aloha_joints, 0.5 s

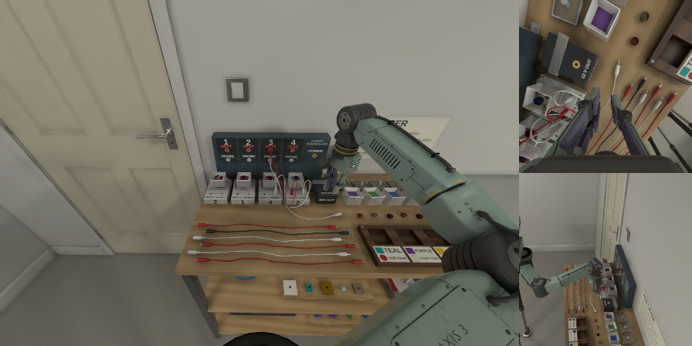R joints 72 101 -76 90 99 -100 84, 720 -243 940, 7 -2 -100, -90 -43 -5, 18. Torso joints 599. Base. Camera 243 2 1344, 81 1 -59, 2 -100 0
[1.264, 1.761, -1.329, 1.570, 1.720, -1.754, 1.471, 0.15, 0.599, 0.000, 0.000, 0.000]

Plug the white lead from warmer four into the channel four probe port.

[1.293, 1.696, -1.434, 1.495, 1.653, -1.713, 1.516, 0.15, 0.598, 0.000, 0.000, 0.000]
